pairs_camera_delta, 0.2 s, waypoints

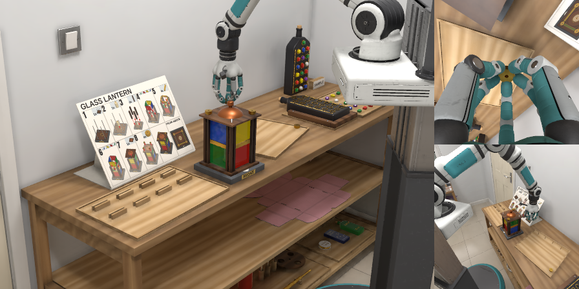R 35 -166 2393, -1 92 39, -44 -36 83, 19, tips 0 -17 146, 17 -5 146, 11 14 146, -10 14 145, -17 -6 146. Base. Camera 988, 1 -92 -39

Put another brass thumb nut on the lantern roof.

position x=+1 y=-14 z=-17 rotation rx=+0.3 ry=-19.3 rz=-8.3 grip=-15 thumb thumb_x=+0 thumb_y=+7 thumb_z=-4 index index_x=-9 index_y=+2 index_z=-5 middle middle_x=-7 middle_y=-9 middle_z=-6 ring ring_x=+5 ring_y=-6 ring_z=-4 little little_x=+10 little_y=+3 little_z=-6 | base forward=+0 left=+0 turn_left=+0.0
